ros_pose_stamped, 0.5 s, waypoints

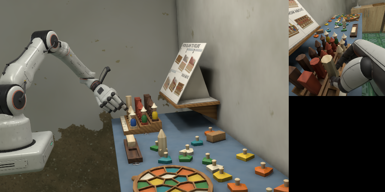R 532 451 77, 70 -1 -72, -1 -100 0, 12, tips 22 44 176, 22 89 177, 10 64 89, -14 61 80, -31 60 72. Base. Camera 436 -1289 433, 11 98 -17, 99 -12 -8
pose: {position: {x: 0.5324, y: 0.4514, z: 0.0772}, orientation: {x: 0.926, y: -0.002, z: 0.377, w: 0.002}}
gripper: {position: 0.0115}
thumb: {thumb_x: 0.0218, thumb_y: 0.0438, thumb_z: 0.1760}
index: {index_x: 0.0218, index_y: 0.0889, index_z: 0.1774}
middle: {middle_x: 0.0097, middle_y: 0.0643, middle_z: 0.0887}
ring: {ring_x: -0.0144, ring_y: 0.0606, ring_z: 0.0797}
little: {little_x: -0.0311, little_y: 0.0596, little_z: 0.0721}
base: {forward: 0.0000, left: 0.0000, turn_left: 0.000}

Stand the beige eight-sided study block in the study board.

pose: {position: {x: 0.5341, y: 0.4502, z: 0.0681}, orientation: {x: 0.925, y: 0.001, z: 0.380, w: -0.003}}
gripper: {position: 0.0000}
thumb: {thumb_x: 0.0238, thumb_y: 0.0639, thumb_z: 0.1700}
index: {index_x: 0.0246, index_y: 0.0709, index_z: 0.1716}
middle: {middle_x: 0.0096, middle_y: 0.0638, middle_z: 0.0890}
ring: {ring_x: -0.0147, ring_y: 0.0605, ring_z: 0.0798}
little: {little_x: -0.0302, little_y: 0.0589, little_z: 0.0723}
base: {forward: 0.0001, left: 0.0000, turn_left: 0.000}
